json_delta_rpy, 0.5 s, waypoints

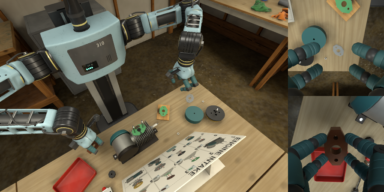R 393 -192 128, 0 0 -100, 89 46 0, 24, tips 19 -20 130, 19 20 130, -19 21 130, -19 -21 130. L 409 264 215, 0 -1 -100, -100 0 0, 40, tips 18 28 112, 19 -28 112, -19 -28 112, -19 28 112. Base. Camera 706 -87 723, -54 28 -79, 54 84 -7

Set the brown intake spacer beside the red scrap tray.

{"right": {"position": {"x": -5.1, "y": -18.8, "z": -101.6}, "rotation": {"roll": -0.4, "pitch": -0.1, "yaw": 2.7}, "grip": 0.08, "thumb": {"thumb_x": -0.2, "thumb_y": 12.8, "thumb_z": -4.3}, "index": {"index_x": 0.0, "index_y": -22.6, "index_z": -9.5}, "middle": {"middle_x": 0.0, "middle_y": -22.6, "middle_z": -8.7}, "ring": {"ring_x": 0.0, "ring_y": 21.8, "ring_z": -8.6}}, "left": {"position": {"x": 0.6, "y": 0.4, "z": -0.4}, "thumb": {"thumb_x": 0.0, "thumb_y": -0.1, "thumb_z": -0.1}, "index": {"index_x": 0.0, "index_y": 0.5, "index_z": -0.5}, "middle": {"middle_x": 0.0, "middle_y": -0.1, "middle_z": 0.1}, "ring": {"ring_x": 0.0, "ring_y": 0.1, "ring_z": 0.1}}, "base": {"forward": 0.1, "left": 0.0, "turn_left": 0.0}}
